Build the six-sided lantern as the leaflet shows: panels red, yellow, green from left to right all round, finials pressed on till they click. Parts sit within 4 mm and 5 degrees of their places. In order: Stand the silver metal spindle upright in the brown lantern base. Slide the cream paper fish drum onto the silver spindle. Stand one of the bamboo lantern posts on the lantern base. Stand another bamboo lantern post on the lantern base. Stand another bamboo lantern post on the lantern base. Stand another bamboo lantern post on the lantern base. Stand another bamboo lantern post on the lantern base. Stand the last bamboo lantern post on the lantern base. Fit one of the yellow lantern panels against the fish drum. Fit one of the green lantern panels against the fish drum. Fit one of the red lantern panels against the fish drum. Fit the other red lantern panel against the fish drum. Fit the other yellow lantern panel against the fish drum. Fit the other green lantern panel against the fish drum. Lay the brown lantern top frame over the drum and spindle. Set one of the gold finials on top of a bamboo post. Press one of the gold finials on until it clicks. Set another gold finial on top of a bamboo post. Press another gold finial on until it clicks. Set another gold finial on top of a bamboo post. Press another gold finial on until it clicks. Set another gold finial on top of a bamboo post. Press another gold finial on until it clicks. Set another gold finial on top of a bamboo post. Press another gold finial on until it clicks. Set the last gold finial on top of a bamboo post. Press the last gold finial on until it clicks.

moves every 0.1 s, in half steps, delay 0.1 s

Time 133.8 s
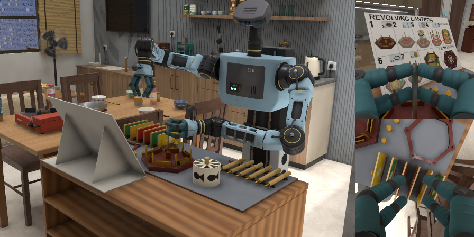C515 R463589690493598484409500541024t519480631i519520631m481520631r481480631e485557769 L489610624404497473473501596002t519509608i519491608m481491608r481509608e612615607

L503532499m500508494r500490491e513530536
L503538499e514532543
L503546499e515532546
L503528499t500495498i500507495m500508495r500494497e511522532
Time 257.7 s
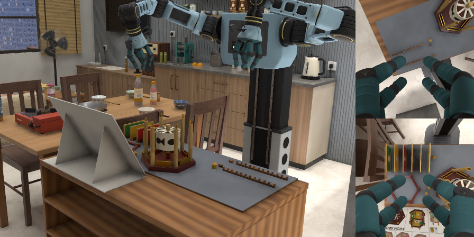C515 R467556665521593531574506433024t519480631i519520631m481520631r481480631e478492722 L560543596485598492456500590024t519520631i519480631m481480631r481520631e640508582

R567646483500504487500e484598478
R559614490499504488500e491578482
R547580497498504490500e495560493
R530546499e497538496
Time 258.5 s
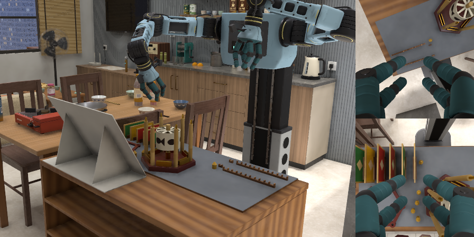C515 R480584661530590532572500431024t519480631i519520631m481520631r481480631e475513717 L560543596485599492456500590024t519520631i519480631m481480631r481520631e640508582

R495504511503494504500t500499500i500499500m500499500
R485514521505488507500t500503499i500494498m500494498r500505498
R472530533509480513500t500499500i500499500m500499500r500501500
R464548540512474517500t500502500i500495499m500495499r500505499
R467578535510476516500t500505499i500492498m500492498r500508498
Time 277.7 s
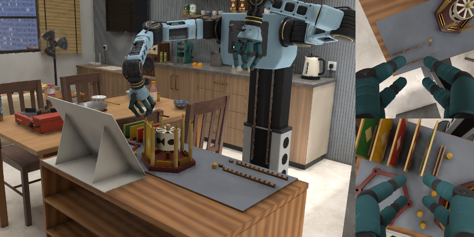C515 R467608669519593533588499452022t518481631i519519631m481519631r481481631e474522718 L560543596485598492456500590024t519520631i519480631m481480631r481520631e640508582

R521600506509538496500
R518582505506532496500e520548470
R514560503503524499500
R510534503502514501500
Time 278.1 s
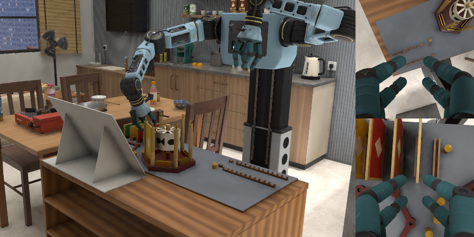C515 R471624670529590533575500434022t518481631i519519631m481519631r481481631e477533713 L560543596485598492456500590024t519520631i519480631m481480631r481520631e640508582

hold
hold
hold
hold
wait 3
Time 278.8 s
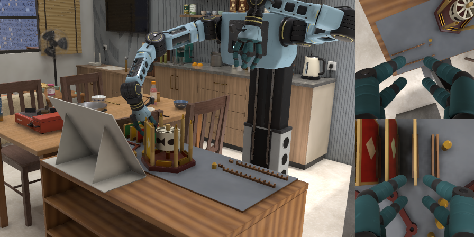C515 R471627669530590532572500431022t518481631i519519631m481519631r481481631e478535712 L560543596485599492456500590024t519520631i519480631m481480631r481520631e641508582

hold
R502508501498500499500
R502520501
R502528501
R504530502
hold
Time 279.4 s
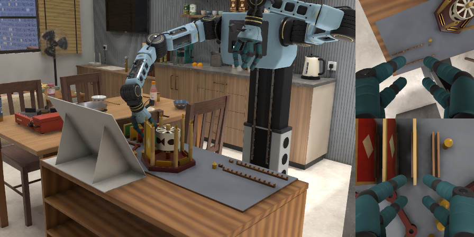C515 R471629669531590531572500431022t518481631i519519631m481519631r481481631e479537711 L560543596485598492456500590024t519520631i519480631m481480631r481520631e641508582

R504510502
hold
hold
hold
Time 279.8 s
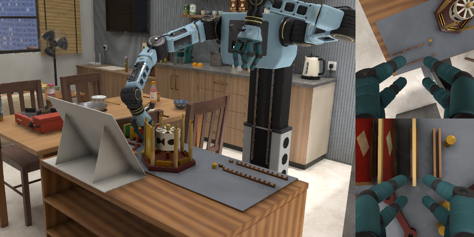C515 R472632669531590531572500431022t518481631i519519631m481519631r481481631e480539710 L560543596485598492456500590024t519520631i519480631m481480631r481520631e641508582

R501500503t500505500i500495500m500496500r500506500
R501502503
Rt500505500i500495500m500496500r500506500
Rt500505500i500495500m500496500r500506500
Rt500505500i500495500m500496500r500506500
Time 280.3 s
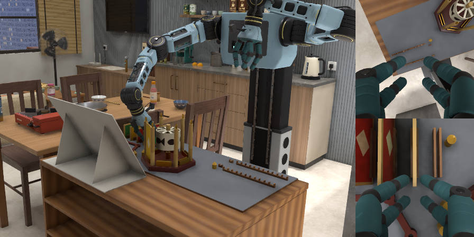C515 R471633669531590531572500431013t518486631i519515631m481516631r481486631e480539710 L560543596485599492456500590024t519520631i519480631m481480631r481520631e641508582

R502498501t500505500i500495500m500496500r500506500
R501490503496500504500t500505500i500495500m500496500r500506500
R501478503490500511500t500505500i500495500m500496500r500505500
R502462505481500520500t500501500i500499500m500496501
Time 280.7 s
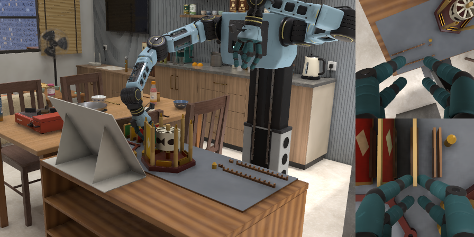C515 R471632669530590531572500431003t518491631i519510631m481512631r481492631e480538710 L560543596485599492456500590024t519520631i519480631m481480631r481520631e641508582

R504448506474500525500t500500499m500496500
R505440507468500528500m500495500
R506438505465500529500t500506498i500493497m500495498r500506497e480438588
R506440505464500531500t500510496i500486494m500489494r500513493e488448581
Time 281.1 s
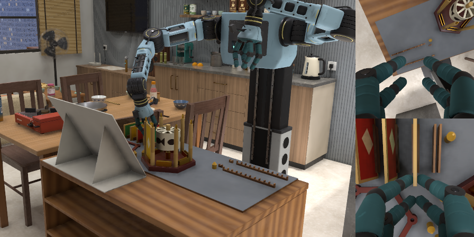C515 R471625670517597519572501431003t518491631i519510632m481508632r481494632e475530723 L560543596485599492456500590024t519520631i519480631m481480631r481520631e641508582

R507444504464500531500t500514494i500479490m500483490r500520489
R509448505464500531500t500514494i500478489m500482490r500520489
R509450505464500531500t500513494
R508456506466500532500
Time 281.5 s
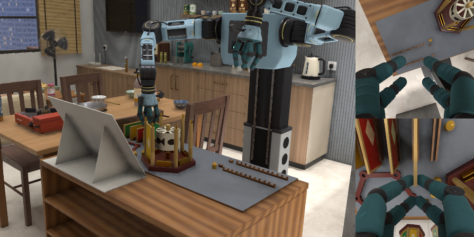C515 R471616670498600498572500431000t518493631i519509631m481507631r481496631e474522737 L560543596485599492456500590024t519520631i519480631m481480631r481520631e640508582

R506460505466500532500
R504466504466500532500
R505472503464500531500
R505478503466500532500
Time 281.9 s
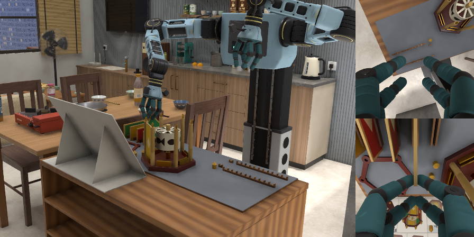C515 R472609670479595478572500431000t518494631i519509631m481507631r481496631e476521750 L560543596485599492456500590024t519520631i519480631m481480631r481520631e640508582

R504484502467500530500
R504488502471500526500
R506494505479500519500
R517500515487500512500
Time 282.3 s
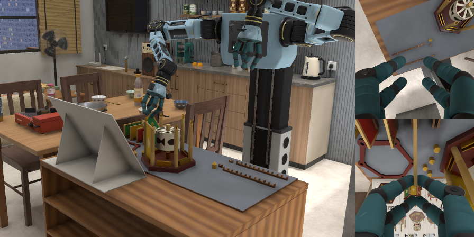C515 R472605670463584461572500431000t518494631i519509632m481507631r481496631e479523758 L560543596485599492456500590024t519520631i519480631m481480631r481520631e640508582

R527504527
R535508538
R539512542
R540518545
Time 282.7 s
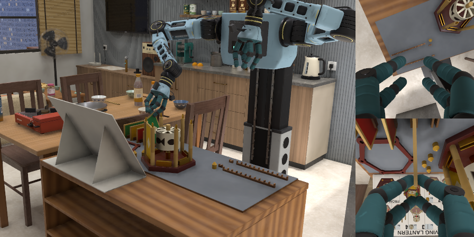C515 R475605673459580456572499431000t518494631i519509631m481507631r481496631e481524762 L560543596485599492456500590024t519520631i519480631m481480631r481520631e640508582

R537518541
R536520540
R532520534
R520514523
